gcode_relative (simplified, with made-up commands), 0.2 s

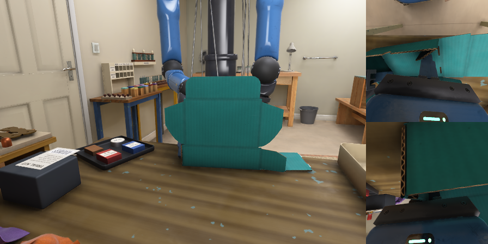R 529 -34 27, 64 7 -76, -11 99 0, 13. L 443 138 43, 4 -20 -98, 27 95 -18, 0. Base. Camera 1119 135 288, -93 -27 -26, -27 96 -2

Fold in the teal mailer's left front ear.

T1 G91 G1 X0.0 Y0.0 Z0.0 A0.0 B0.0 C0.0 S6.3
T2 G91 G1 X23.8 Y17.2 Z-0.5 A-4.1 B-1.8 C6.9 S0.2
